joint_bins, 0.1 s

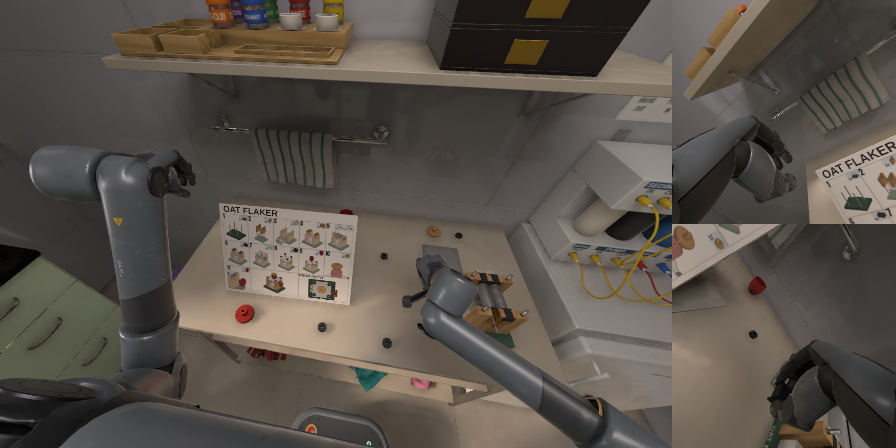R joints 9 49 -48 120 -4 -70 49, 500 -192 136, 12 -26 -96, 98 19 7, 23, tips 17 27 123, 25 67 124, 6 66 124, -13 42 57. L joints 10 20 22 136 14 -93 9, 499 420 404, 32 10 -94, -91 -24 -34, 14, tips 16 -31 123, 25 -62 124, 6 -62 124, -13 -40 66. Torso joints 781. Base. Camera 129 12 736, 68 11 -73, 16 -99 0

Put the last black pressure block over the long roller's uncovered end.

117 140 137 138 126 131 129 21 128 128 128 128 128 128 128 128 128 128 128 128 128 128 129 128 128 128 128 38 128 128 128 128 128 128 128 128 128 128 128 128 128 128 128 128
